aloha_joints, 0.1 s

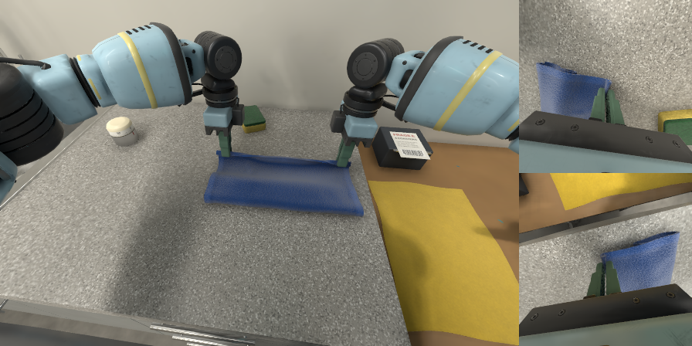R joints 121 22 -91 70 98 -94 -42, 590 -136 475, -10 1 -99, -99 -1 10, 5. L joints 123 22 -95 70 100 -93 -42, 590 138 476, -11 0 -99, 99 0 -11, 5. Torso joints 400. Base. Head 7 47. Camera 196 10 831, 68 8 -73, 12 -99 0
[2.139, 0.377, -1.654, 1.222, 1.745, -1.627, -0.729, 0.04, 2.105, 0.382, -1.595, 1.228, 1.707, -1.645, -0.728, 0.04, 0.400, 0.000, 0.000, 0.000, 0.121, 0.821]

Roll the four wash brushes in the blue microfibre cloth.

[2.115, 0.389, -1.659, 1.253, 1.722, -1.597, -0.711, 0.22, 2.082, 0.397, -1.601, 1.260, 1.687, -1.616, -0.713, 0.22, 0.400, 0.000, 0.000, 0.000, 0.121, 0.824]
